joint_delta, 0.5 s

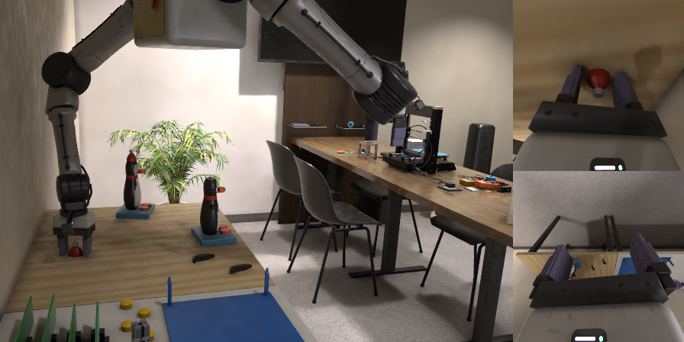R joints 46 20 -56 87 48 -100 51, 536 -104 1136, 0 0 -100, 0 -100 0, 94. L joints -53 21 -44 74 -48 -32 150, -245 192 815, 0 0 -100, -90 44 0, 51. Torso joints 653. Base. Camera -377 -1110 1323, 45 87 -22, 89 -45 4

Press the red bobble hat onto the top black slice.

L499501500503502499498449 B500500500
